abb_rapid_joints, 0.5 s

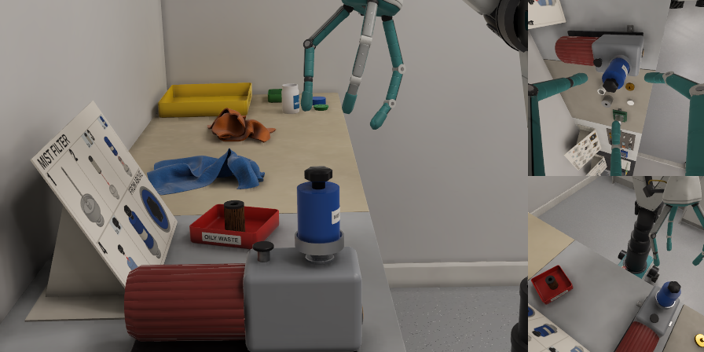R joints 134 7 -100 100 -69 61 124, 410 228 336, 28 32 -91, -84 54 -7, 100, tips 0 -56 199, 49 28 199, -49 28 199. Torso joints 311. Camera 508 1305 577, 1 -96 -30, -100 0 -3
MoveAbsJ [133.7,6.6,-100.3,100.0,-68.6,60.6,123.7], vmax, fine, tool0;
g_MoveTo 99.6;
Set_thumb [0.0,-56.0,199.2];
Set_index [48.9,27.9,199.2];
Set_middle [-48.7,28.1,199.2];
Set_torso [310.8];

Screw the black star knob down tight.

Stop;
